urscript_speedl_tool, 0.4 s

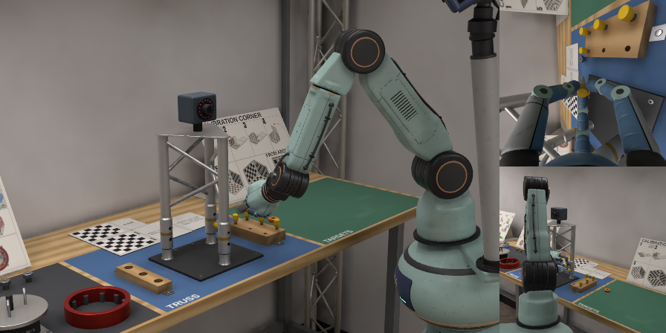R -12 575 1779, -42 51 75, -5 81 -58, 12, tips 0 -14 146, 12 7 146, -13 7 146. Base. Camera 698, 0 25 97, 100 1 0

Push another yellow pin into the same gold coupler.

speedl(in_tool([-0.031, 0.062, -0.013, 0.63, -0.49, -0.75]), a=5)
rq_move(255)
set_thumb([0.000, 0.000, 0.000])
set_index([0.000, 0.000, 0.000])
set_middle([0.000, 0.000, 0.000])
set_base([0.000, 0.000, 0.000])
